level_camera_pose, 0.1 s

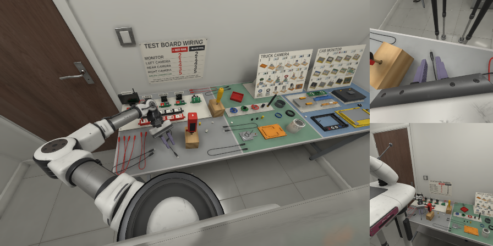R -76 597 319, 46 67 -58, -78 0 -62, 22. Base. Head -11 52. Camera 655, 0 79 61, 100 0 0
R481649330546567442422500438022 B500500500 E500500

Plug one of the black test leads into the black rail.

R483651327546567442422500438022
